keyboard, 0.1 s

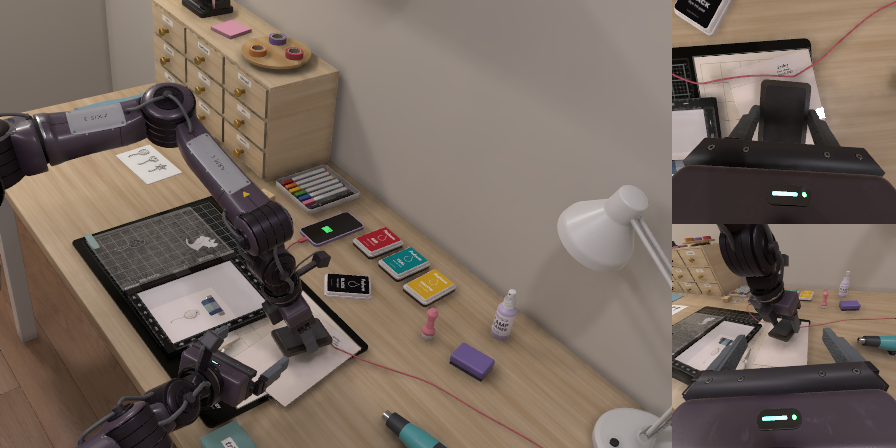R -51 937 900, 49 26 83, 86 0 -51, 110. L 34 1040 1049, 32 93 16, 46 0 -89, 68. Camera 1104, 6 60 80, 100 -9 0

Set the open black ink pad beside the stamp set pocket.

L> a1 f4 q3 x10
